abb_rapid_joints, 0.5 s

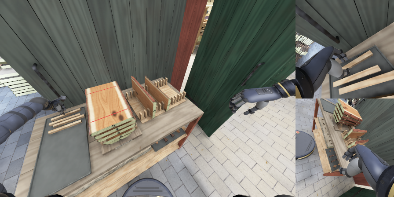R joints 113 91 -106 98 124 -81 -66, 414 -432 1128, 1 0 -100, 31 95 0, 34, tips 15 22 124, 21 72 125, 4 71 125, -12 72 121, -27 74 109. L joints 54 63 -68 52 66 -39 30, 588 639 899, -1 -1 -100, -84 -54 1, 29, tips 14 -25 124, 24 -68 125, 6 -69 126, -10 -40 66, -22 -39 59. Torso joints 783. Base. Head 0 45. Camera 132 0 1496, 71 0 -71, 0 -100 0
T_ROB_R: MoveAbsJ [112.8,90.5,-105.5,97.8,124.0,-80.9,-65.6], vmax, fine, tool0;
T_ROB_R: g_MoveTo 34.2;
T_ROB_R: Set_thumb [14.7,22.2,124.5];
T_ROB_R: Set_index [20.8,71.6,125.3];
T_ROB_R: Set_middle [4.1,71.3,124.8];
T_ROB_R: Set_ring [-12.2,71.6,121.4];
T_ROB_R: Set_little [-27.0,74.2,109.4];
T_ROB_L: MoveAbsJ [54.2,62.9,-67.9,51.9,65.7,-38.7,30.3], vmax, fine, tool0;
T_ROB_L: g_MoveTo 28.6;
T_ROB_L: Set_thumb [14.5,-24.6,124.3];
T_ROB_L: Set_index [24.1,-67.9,125.3];
T_ROB_L: Set_middle [6.1,-68.6,125.7];
T_ROB_L: Set_ring [-10.1,-40.1,65.8];
T_ROB_L: Set_little [-21.6,-38.8,59.4];
Set_torso [782.6];
Set_base [0.0,0.0,0.0];
Set_head [0.1,45.1];

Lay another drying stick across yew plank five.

T_ROB_R: Set_thumb [14.8,21.9,124.5];
T_ROB_R: Set_index [20.7,71.7,125.3];
T_ROB_R: Set_middle [4.1,71.4,124.8];
T_ROB_R: Set_ring [-12.2,71.7,121.4];
T_ROB_R: Set_little [-27.1,74.3,109.4];
T_ROB_L: MoveAbsJ [54.3,61.7,-67.8,49.7,65.8,-37.9,29.2], vmax, fine, tool0;
T_ROB_L: g_MoveTo 28.7;
T_ROB_L: Set_thumb [14.7,-24.7,124.3];
T_ROB_L: Set_middle [6.1,-68.7,125.7];
T_ROB_L: Set_ring [-10.2,-40.0,65.4];
T_ROB_L: Set_little [-21.3,-39.3,59.3];
Set_base [0.3,0.0,0.0];
